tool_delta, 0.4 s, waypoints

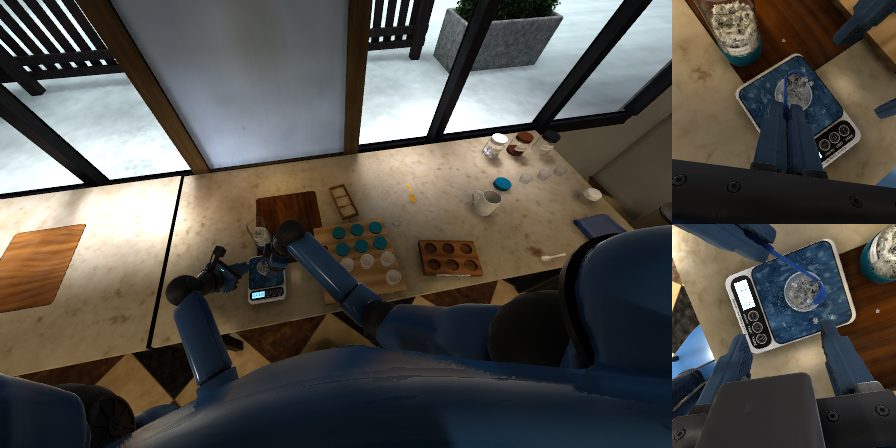R -214 763 329, -42 91 0, 0 0 100, 66. L -308 767 317, 31 76 58, 84 8 -54, 6. Base. Head -10 57. Camera 922, 0 84 54, 100 0 0

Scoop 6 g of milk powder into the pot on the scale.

R500500500500500501500 L532493493500472503494 B500501500 E500500
